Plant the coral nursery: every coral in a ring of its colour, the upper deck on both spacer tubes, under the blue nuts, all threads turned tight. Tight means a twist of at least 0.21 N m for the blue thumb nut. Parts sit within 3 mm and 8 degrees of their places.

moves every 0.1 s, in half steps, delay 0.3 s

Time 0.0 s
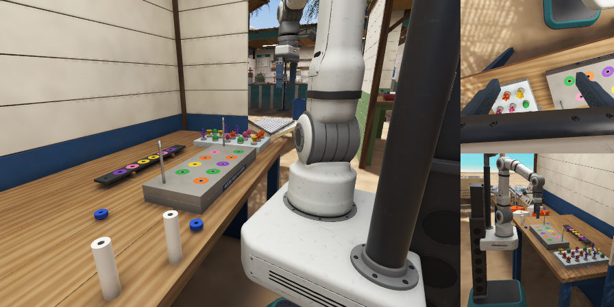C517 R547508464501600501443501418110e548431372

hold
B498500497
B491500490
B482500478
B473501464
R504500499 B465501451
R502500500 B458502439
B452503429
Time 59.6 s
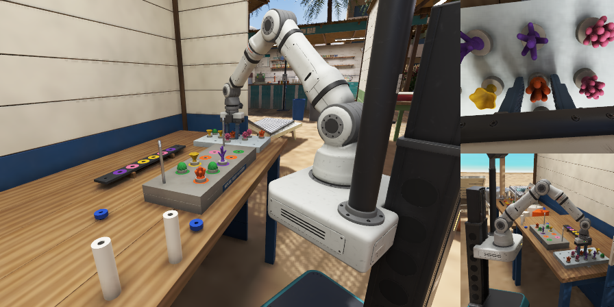C517 R499572533500600501591501459034e539459468

R500500500500500500497
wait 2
R500482500
R500462498
R496436493
R490420483
R478416464
R466422445
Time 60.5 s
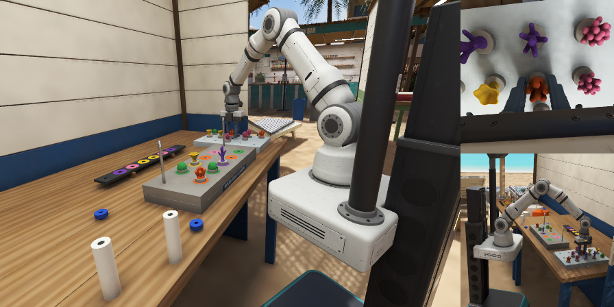C517 R499568533500600501591501459030e539457467

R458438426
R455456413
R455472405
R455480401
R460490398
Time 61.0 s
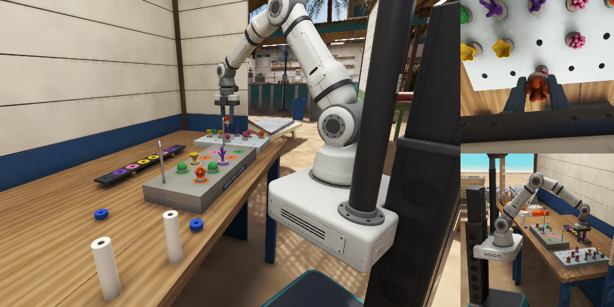C517 R491548520500600501591501459030e542447452

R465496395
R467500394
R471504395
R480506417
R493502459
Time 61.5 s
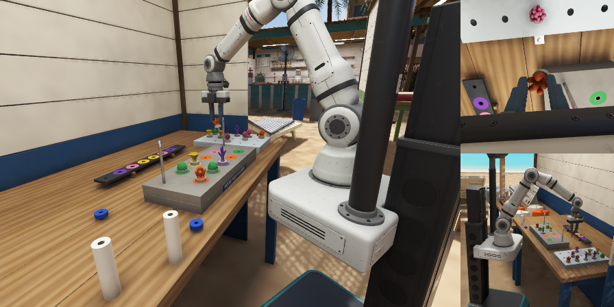C517 R480544494500600501591501459027e542441437

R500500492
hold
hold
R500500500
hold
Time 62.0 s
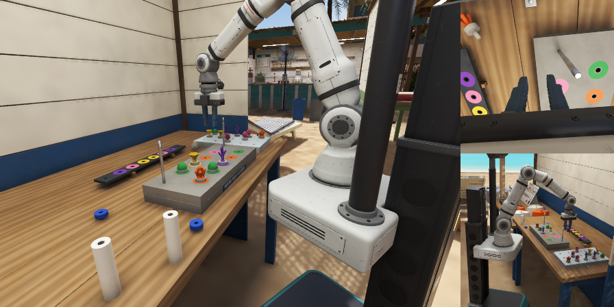C517 R476545480500600501591501459027e542440433

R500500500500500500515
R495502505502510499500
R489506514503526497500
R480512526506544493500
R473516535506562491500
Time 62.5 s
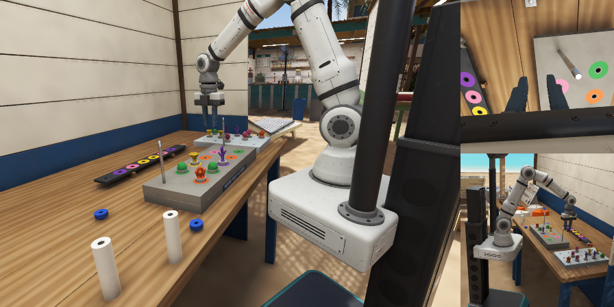C517 R476545480500600501591501459027e542440433

R470518538507572489500
R468518540505576487500
R468518540503576486500
R466518539501576486500
R467518537499576485500
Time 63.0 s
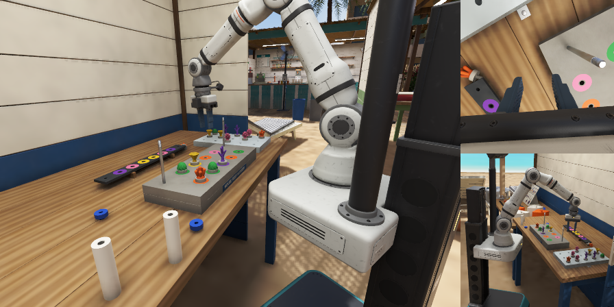C517 R471548487507600504566498425042e534445438

R467520537499578485500
R467520537497578487500
R465518535494576488500
R463518534492576490500
R461518534490576489500
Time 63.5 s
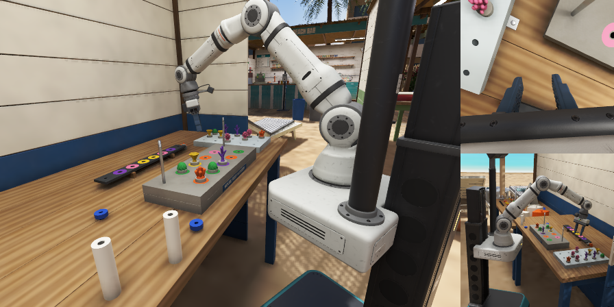C517 R461553498521598493494494400042e517462452

R461518534488576491500
R461518536487576493500
R459518534489576495500
R459516534488574497500
R467512527490560500500
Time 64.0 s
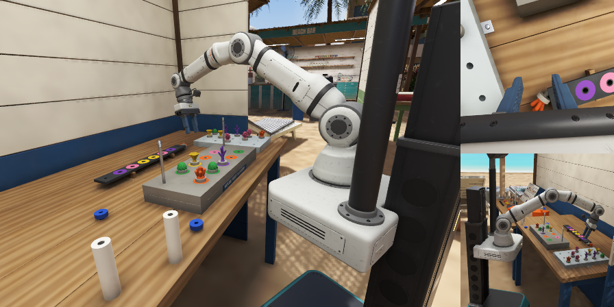C517 R453558507518595473436490423042e510478464

R477510521492544500500
R483506512494528501500
R490504508498516501500
R495500505500508502500
hold
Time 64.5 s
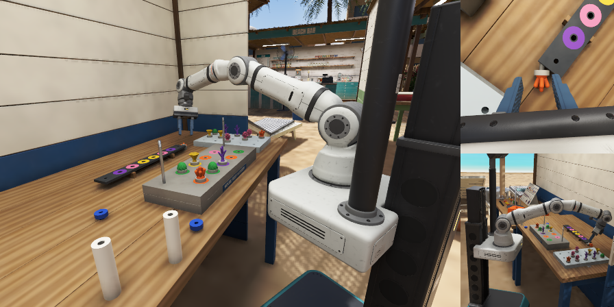C517 R443562515499591458404487475042e509495475

R500500500500500500500
hold
hold
R499512498
R497530495500498500500
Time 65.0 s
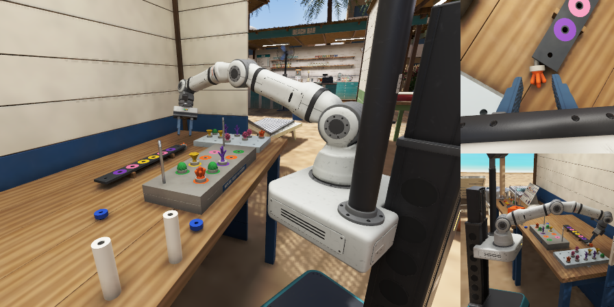C517 R442562516496590457403486480042e509496475

R493548494
R491556496
R492550498
R496538499
R498520500
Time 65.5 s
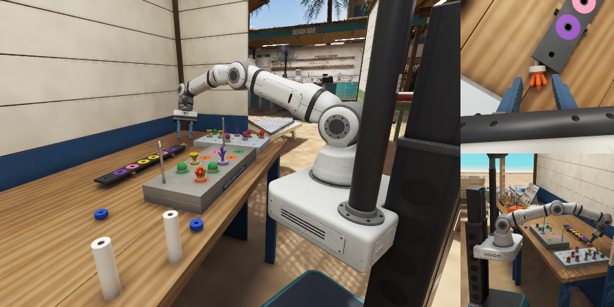C517 R441568515497590457403486479042e508498476

hold
hold
R500498500500500500496
hold
hold
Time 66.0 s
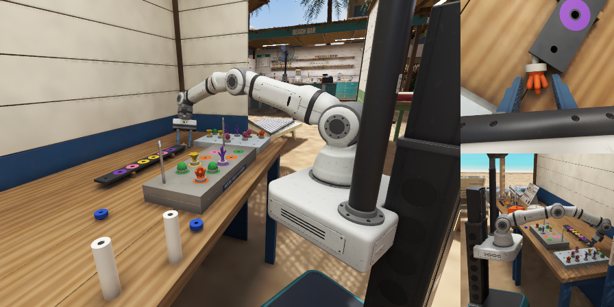C517 R440576515497590457403486479042e507502476

R500500500500500500496
hold
R502500500500500500496
hold
R500498500500500500496
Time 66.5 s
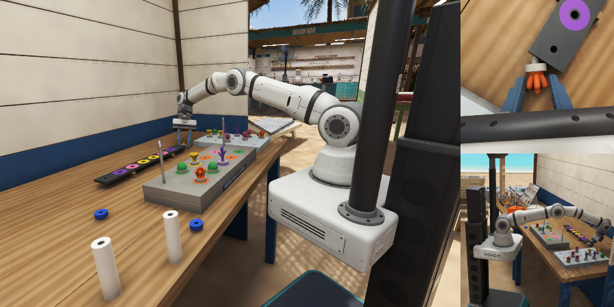C517 R440576515497590457403486479034e506503476

hold
hold
hold
R502500499500500500506
hold
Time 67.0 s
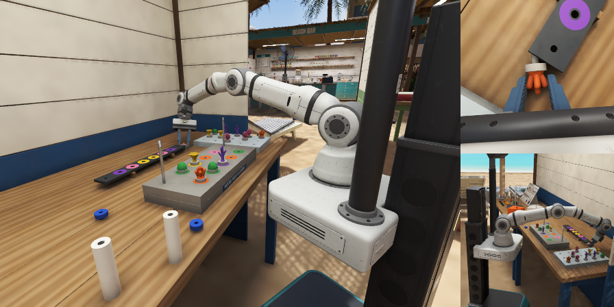C517 R440576515497590457403486479030e506503476

R500498500
hold
hold
R507498504
R514496510
R519492515
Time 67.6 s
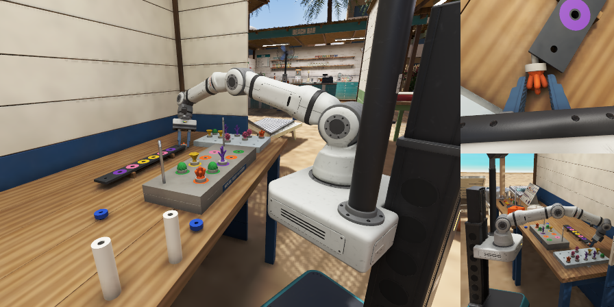C517 R440576515497590457403486479030e507503476

R518488512
R514476510
R511462507
R507452504
R504454501
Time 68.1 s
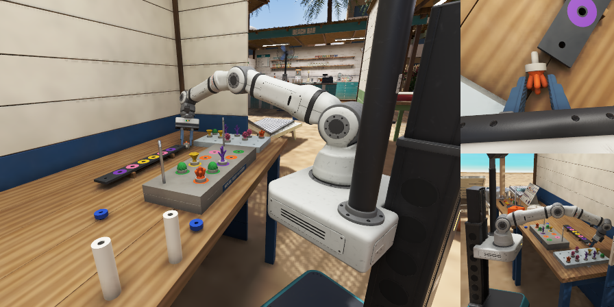C517 R444574517497590457403486479030e509500477

R502472500
hold
R500498500
hold
hold
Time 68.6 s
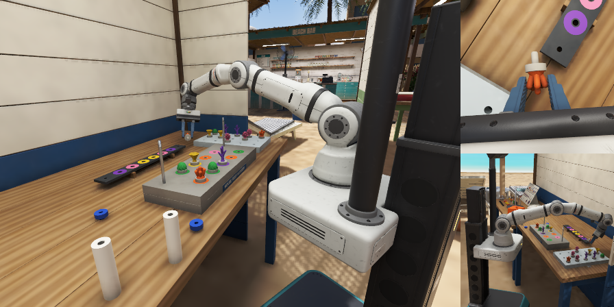C517 R445565518497590457403486479030e510497477

hold
R506498493504488501500
R510496484512476503500
R513494472519462505500
R516492465523452507500
R515490460524444512500
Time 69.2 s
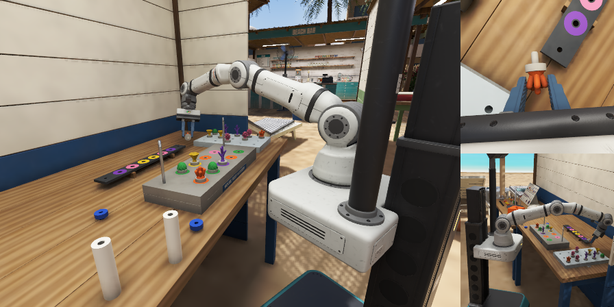C517 R445565518498590457404486476030e510496476

R516488459525442514500
R514488458523442518500
R512490458520442519500
R510490457518442521500
R507488454517440523500
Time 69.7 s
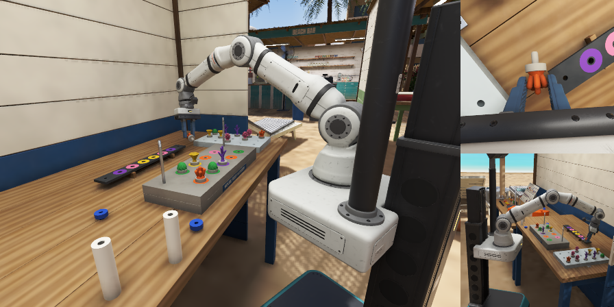C517 R449563508504598480429488431030e514472461

R507486454512440526500
R507486452510442527500
R507488452506442528500
R506488450504442528500
R506486450499440529500
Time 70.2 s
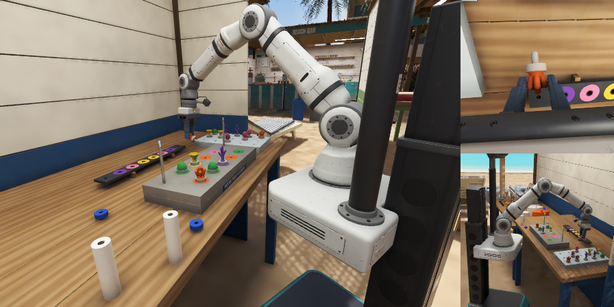C517 R451560497492599493472491404030e521459451

R506486448497440528500
R508486447493440529500
R511486445491440529500
R513484445488440526500
R515482446486440523500
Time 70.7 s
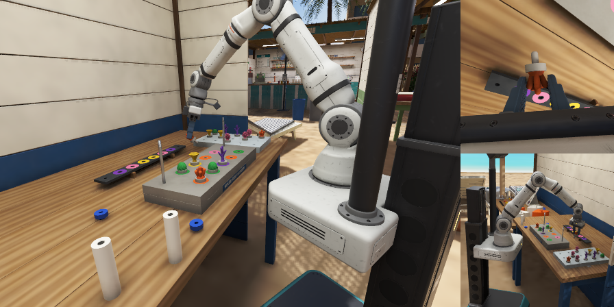C517 R453557483471594484531494405030e531449444

R517484446482440523500
R519484445478440522500
R521484445477440519500
R525484446475440517500
R529484447474442512500
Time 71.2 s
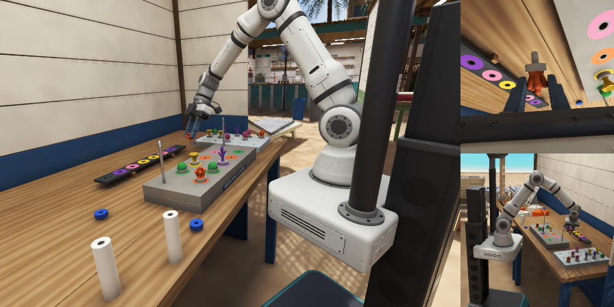C517 R457553468467583456577496436030e532449446

R533484448473442510500
R537484449472440506500
R538484453470440503500
R537482457471442501500
R538484462474448498500
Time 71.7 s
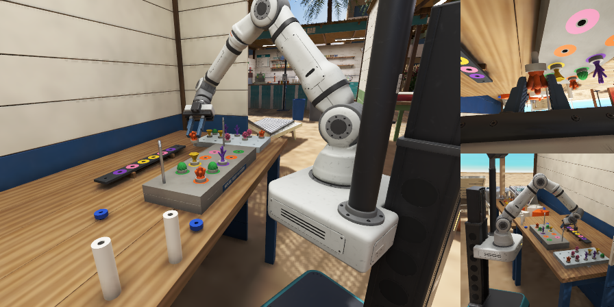C517 R464549454490567426599498485030e525455450

R532488470480460497500
R523492481486472497500
R515494489492482498500
R508496492496490499500
R505498497498496500500
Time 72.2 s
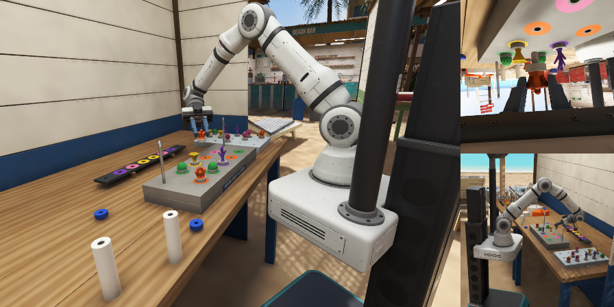C517 R473545444526549417595500530030e517461450

hold
R500500500
hold
hold
hold
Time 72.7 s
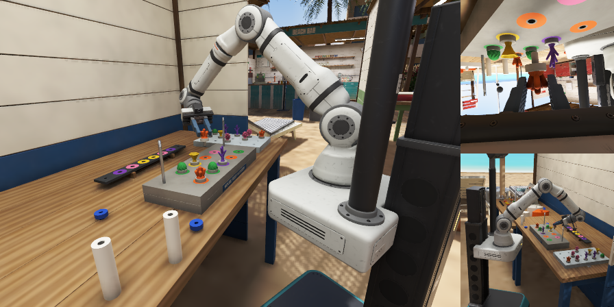C517 R474545443532546417593500536030e516461450

R500518500
R500538498
R500548498
R500546500
R500540500
R500532500
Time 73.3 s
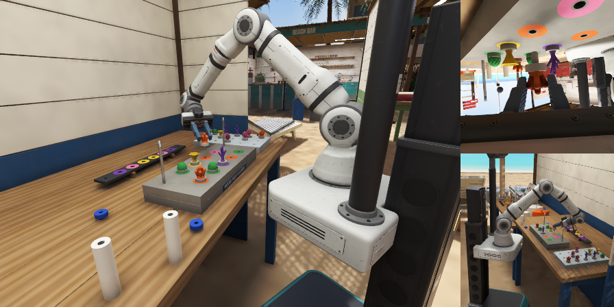C517 R474551443532546417593500536030e514464451

R500526500
R500522500
R500514500
hold
hold
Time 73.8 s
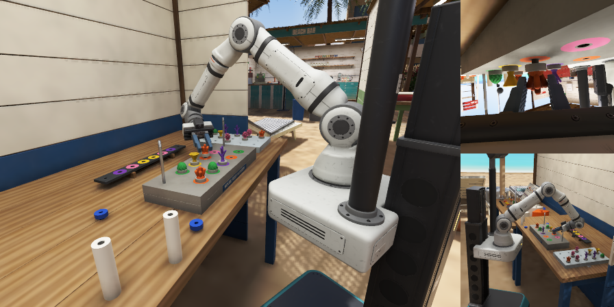C517 R474560443532546417593500536030e511468453

R500500500500500500514
hold
hold
hold
hold
hold
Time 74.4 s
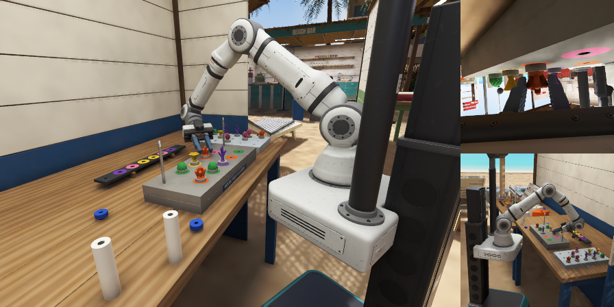C517 R474560443532546417593500536039e511469453

R500480500
R502456500
R511428507504502501500
R519412515506504501500
R536410531513510505500
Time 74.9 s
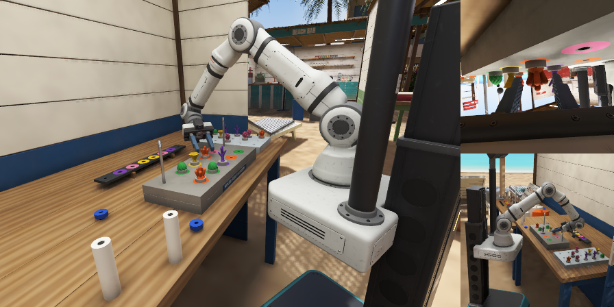C517 R474556443532546417593500536044e512467452

R549422546519514507500
R564442560525518508500
R570464570527520506500
R574482579529522507500
R573496585532522505500
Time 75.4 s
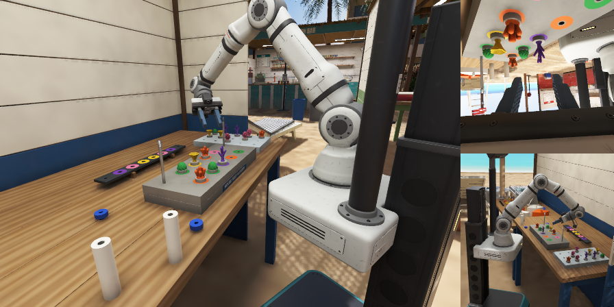C517 R483537451523556421596500528044e526453448

R570506588534522504500
R567514590534522502500
R566520594534524502500
R566524596535524500500
R561528599533522498500
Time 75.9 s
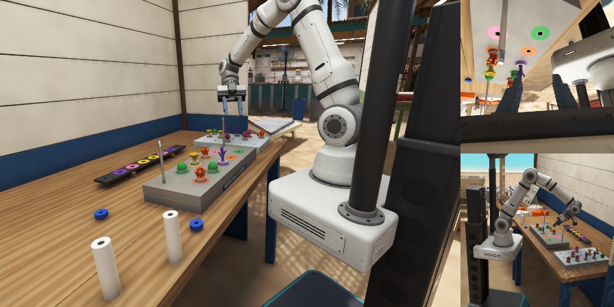C517 R503535474504579439600500506044e549441445

R557532600533522498500
R556534602534522496500
R554534603534522494500
R551536605532522493500
R549536606533522491500
